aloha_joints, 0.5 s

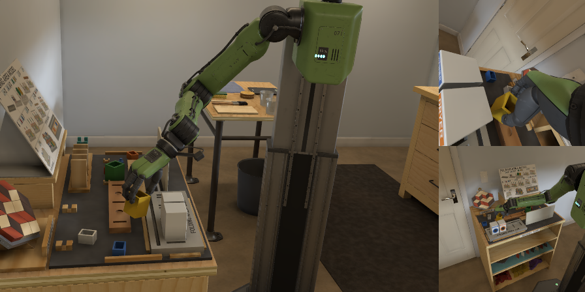R joints -6 43 95 -62 46, 448 -507 107, -1 -29 -96, 81 -56 16, 41, tips 16 17 125, 21 73 125, 3 73 126, -10 40 66. Torso joints 879. Base. Camera 1619 -269 701, -94 -2 -34, -5 100 8
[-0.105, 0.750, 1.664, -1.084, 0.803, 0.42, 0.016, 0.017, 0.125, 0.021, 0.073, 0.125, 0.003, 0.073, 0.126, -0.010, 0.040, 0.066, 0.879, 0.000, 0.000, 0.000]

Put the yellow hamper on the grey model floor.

[-0.543, 1.046, 1.899, -0.838, 0.945, 0.27, 0.016, 0.022, 0.124, 0.021, 0.071, 0.125, 0.003, 0.070, 0.126, -0.010, 0.041, 0.067, 0.879, 0.000, 0.000, 0.000]
